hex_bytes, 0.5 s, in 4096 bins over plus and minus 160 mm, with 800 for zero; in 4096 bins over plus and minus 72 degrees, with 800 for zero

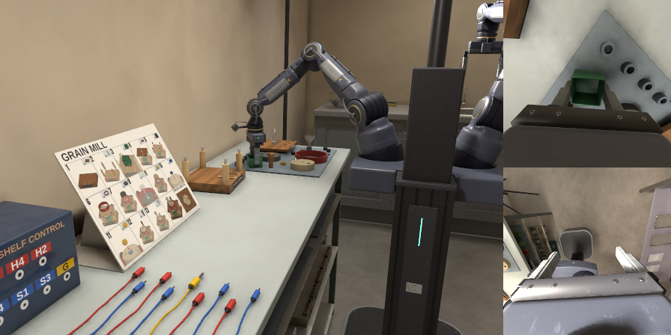R 900 75 1667, 0 100 0, 94 0 -35, 110. L 14 437 1711, 0 100 0, -25 0 97, 55. Base. Camera 474, 0 27 96, 100 0 0

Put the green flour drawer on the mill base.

80080080080080080000088362E69780680086486E800800800
